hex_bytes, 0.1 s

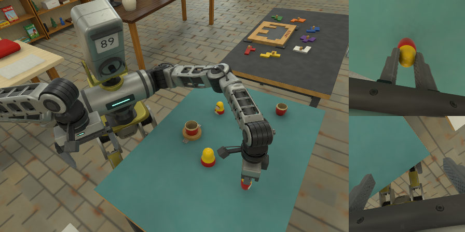R -274 474 367, 0 100 0, -88 0 -47, 110. L 170 645 368, 0 100 0, 29 0 96, 24. Base. Camera 730, -7 69 72, 99 10 0

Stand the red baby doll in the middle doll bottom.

80080080080080080000077E9057E18047FB61AFFF800800800
